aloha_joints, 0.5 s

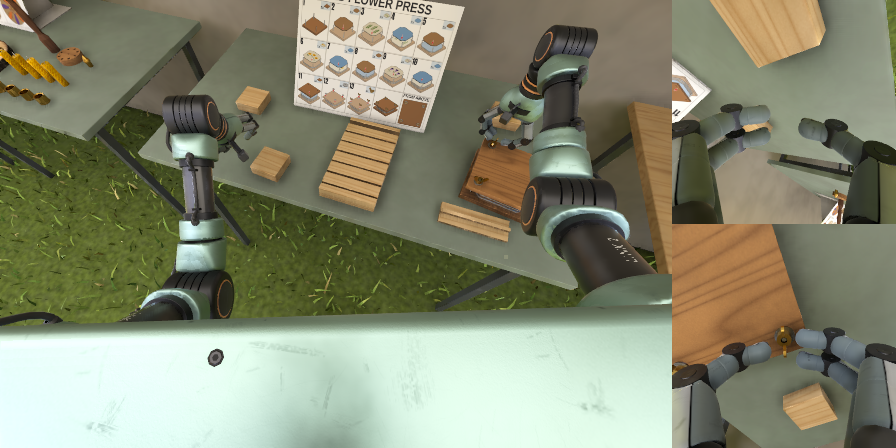R joints 49 23 57 16 -107 -55, 615 -439 76, 0 0 -100, 74 67 0, 21, tips 0 -20 130, 12 18 131, -12 18 131. L joints 21 -1 101 0 -87 -55, 634 231 86, 58 -1 -82, -47 82 -34, 24, tips 0 22 129, 12 -20 131, -12 -20 130. Torso joints 672. Base. Camera 117 -3 613, 45 -1 -89, -3 -100 0
[0.372, -0.015, 1.770, -0.008, -1.525, -0.958, 0.19, 0.000, 0.022, 0.129, 0.012, -0.020, 0.131, -0.012, -0.020, 0.130, 0.848, 0.398, 0.988, 0.272, -1.863, -0.962, 0.17, 0.000, -0.020, 0.130, 0.012, 0.018, 0.131, -0.012, 0.018, 0.131, 0.672, 0.000, 0.000, 0.000]

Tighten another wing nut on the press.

[0.372, -0.015, 1.770, -0.008, -1.525, -0.958, 0.20, 0.000, 0.021, 0.129, 0.012, -0.020, 0.131, -0.012, -0.020, 0.131, 0.832, 0.395, 0.972, 0.273, -1.829, -0.990, 0.15, 0.000, -0.017, 0.130, 0.012, 0.016, 0.131, -0.012, 0.016, 0.131, 0.672, 0.000, 0.000, 0.000]
